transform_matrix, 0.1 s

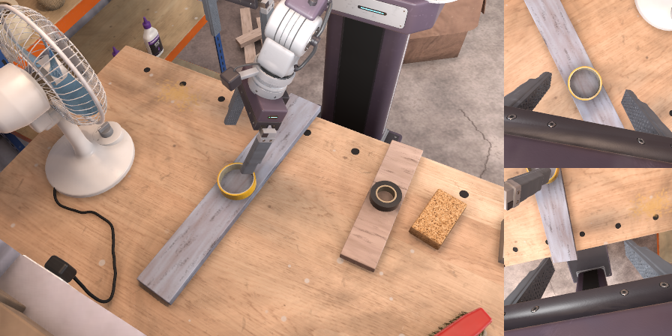R 396 -92 246, 0 0 -100, 0 -100 0, 110. L 571 -2 161, 30 -29 -91, -69 -72 0, 110. Camera 960 320 840, -43 -34 -84, -50 86 -9
right matrix: 1.000 0.001 -0.002 0.396 0.001 -1.000 0.000 -0.092 -0.002 0.000 -1.000 0.246; gripper: 0.110
left matrix: 0.657 -0.690 0.304 0.571 -0.626 -0.724 -0.290 -0.002 0.420 0.000 -0.907 0.161; gripper: 0.110

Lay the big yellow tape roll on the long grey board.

done
